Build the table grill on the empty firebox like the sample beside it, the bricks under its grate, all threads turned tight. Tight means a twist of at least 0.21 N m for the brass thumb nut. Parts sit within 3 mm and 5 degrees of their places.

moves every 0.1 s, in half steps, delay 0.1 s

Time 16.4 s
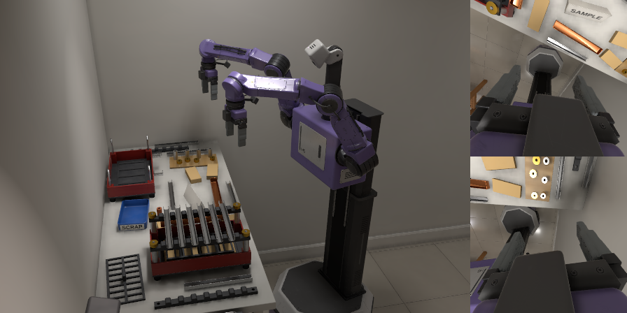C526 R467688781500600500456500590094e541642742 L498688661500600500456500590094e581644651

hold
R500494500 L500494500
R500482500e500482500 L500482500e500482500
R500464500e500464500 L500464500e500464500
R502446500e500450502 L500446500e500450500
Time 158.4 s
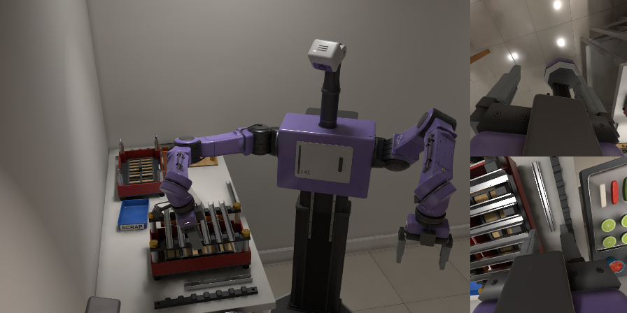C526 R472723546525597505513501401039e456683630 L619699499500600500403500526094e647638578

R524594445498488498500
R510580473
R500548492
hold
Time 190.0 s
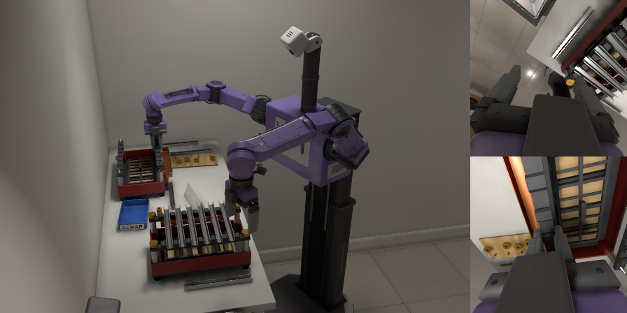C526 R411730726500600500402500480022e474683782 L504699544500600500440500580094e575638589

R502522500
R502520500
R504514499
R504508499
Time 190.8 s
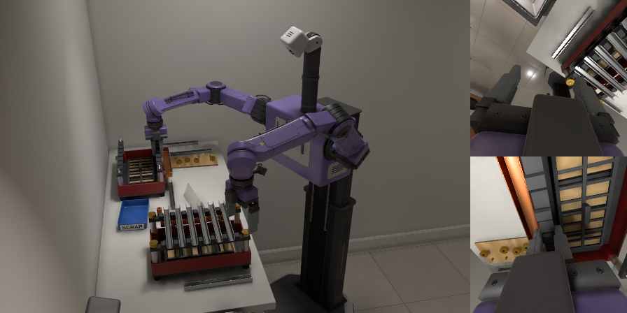C526 R411736726500600500402500480022e474684782 L504699543500600500440500580094e575638589

R502500500498500500510
hold
hold
hold
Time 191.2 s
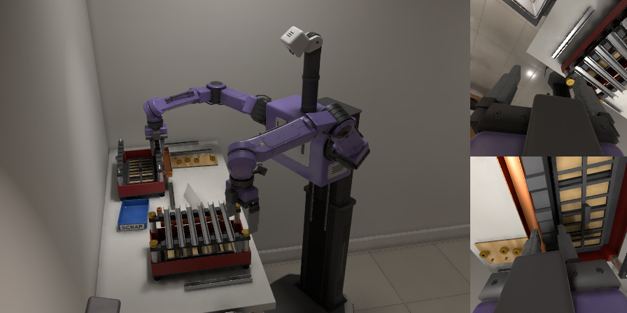C526 R411736726499600499402499480032e474684782 L504699543500600500440500580094e575638589

hold
hold
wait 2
R500500502
hold
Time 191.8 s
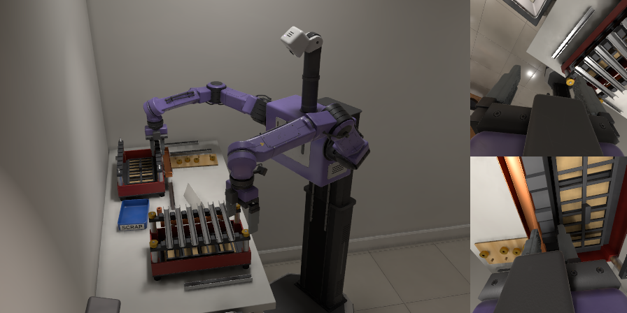C526 R411736726500600499402499480032e474684782 L504699543500600500440500580094e575638589

hold
hold
R500472500
R504440501
R519406512498496500500
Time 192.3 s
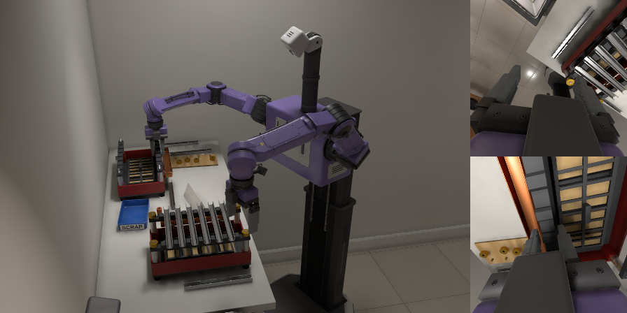C526 R411735727500600499402500480032e474684782 L504699543500600500440500580094e575638589

R543400527496492499503
R573440549491486498500
R595496566489482496503e576570565
R608548576488480494500e600590567
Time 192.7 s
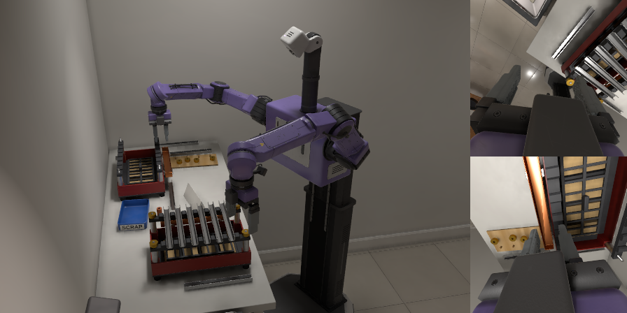C526 R417719730500600496403499476035e479686786 L504699543500600500440500580094e575638589

R608568576488480494500e614590560
R609576572488480492500
R608576570488480492504
R609576572488480492500
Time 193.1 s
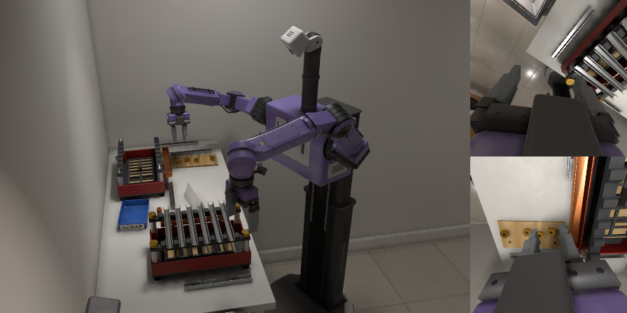C526 R436729744503599489407498464036e498703798 L504699544500600500440500580094e575638589

R609576572488480492500e642560511
R609576572490480492500e645528508
R604572569490480492500e641498505
R587558558492484494500e615482500
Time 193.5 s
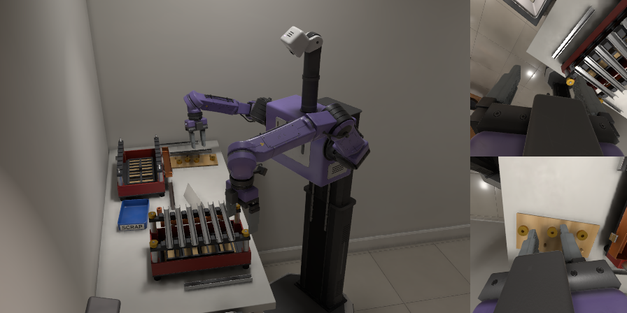C526 R456743757508598482412499453040e524715800 L504699543500600500440500580094e575638588

R563542543495488495503e582474500
R534524525497494497500e543478500
hold
hold
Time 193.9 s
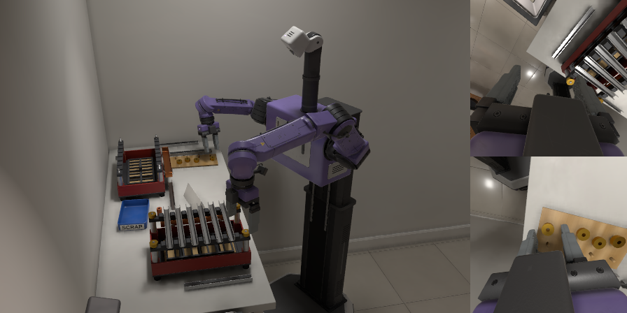C526 R469752765513597478416499446043e541712800 L504699543500600500440500580094e575638589

R500500500
hold
hold
hold
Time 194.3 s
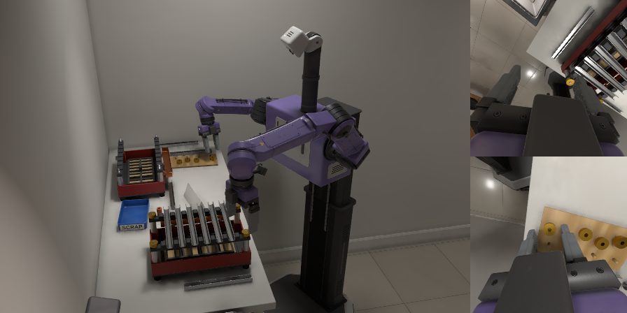C526 R469752766513597478416499445043e542711800 L504699543500600500440500580094e575638589

hold
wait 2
R500524500e502496502
R500548498e504496501
R500558500500498498500e502496502
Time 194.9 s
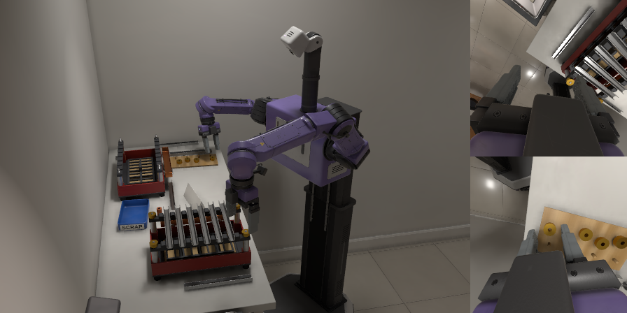C526 R469753765513597478416499445043e542711800 L504699543500600500440500580094e575638589

R500546500e502500500
R500528500500500500500e502500500
hold
hold
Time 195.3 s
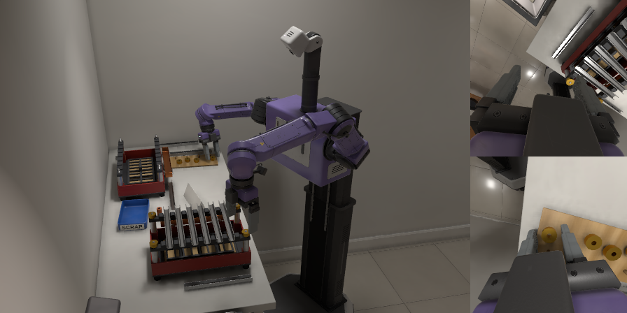C526 R469762765515596478417500445043e542710800 L504699544500600500440500580094e575638589

hold
R500498500500500500460
R500500500500500500460
R500500500500500500462
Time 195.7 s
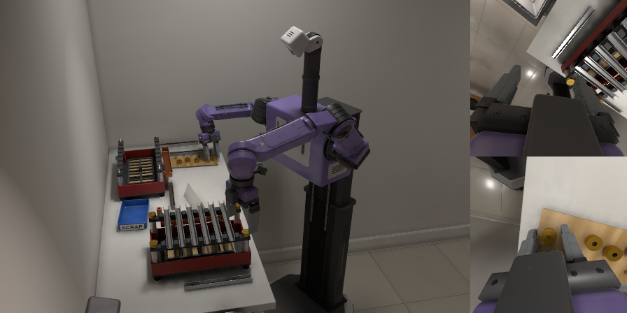C526 R469762765514597478416500445039e542710800 L504699543500600500440500580094e575638589

hold
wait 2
R500470500e496466511
R500434500e496442517
R500392500
